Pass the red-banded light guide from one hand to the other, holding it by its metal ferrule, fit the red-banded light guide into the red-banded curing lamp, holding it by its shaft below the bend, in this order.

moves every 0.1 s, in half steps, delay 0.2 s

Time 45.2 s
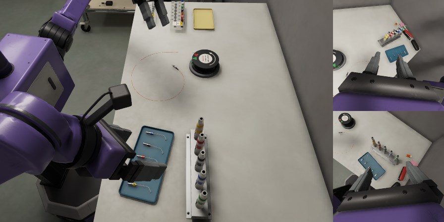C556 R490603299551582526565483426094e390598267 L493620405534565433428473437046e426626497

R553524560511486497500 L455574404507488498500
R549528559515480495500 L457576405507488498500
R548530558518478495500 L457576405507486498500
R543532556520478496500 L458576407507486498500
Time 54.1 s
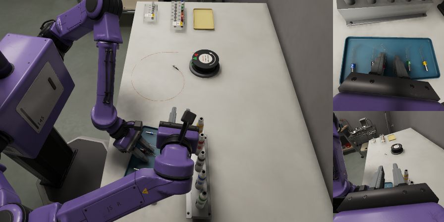C556 R509637341513537592599505484026e422632268 L483700337560574470456500410030e453606419

L495500523499498501500
L489500520
L486500512
L489500506
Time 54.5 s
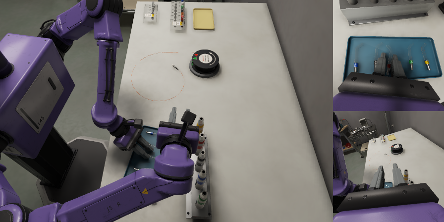C556 R509637341513537592599505484026e422632268 L482700340560574470456499410020e453605421

hold
L497500503
L499500501
L499500501500500500488
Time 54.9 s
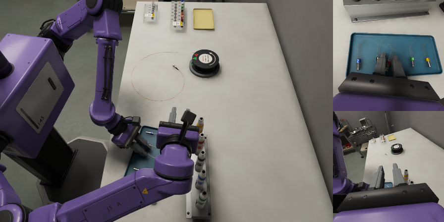C556 R509637341513537592599505484026e422632268 L480700341560574470456499410020e453605422

hold
hold
hold
L500500500500500500497
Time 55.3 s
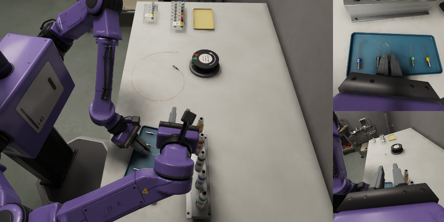C556 R509637341513537592599505484026e422632268 L480700341560574470456499410009e453605422

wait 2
R499502504503498500500 L503476503499504499500
R497502506506494500500 L506450505496508496500
R496504510510492498500 L513426509488516489500
R495504512511490500500 L516416515481524485500e486472585
R495506514514488499500 L525412523477530481500e487482608
R495506514515486498500 L529410530474532481500e487494626
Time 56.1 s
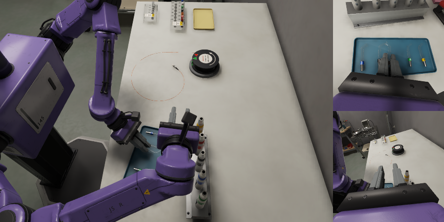C556 R508637342510534594599505488026e423634269 L482692342561571464451498413009e451601431

R494510516515484498500 L534410537474534481500
R492508517515484498500 L537410542474534481500
R492508517517484499500 L539412547474534478500
R492508517517484499500 L540414548474532478500
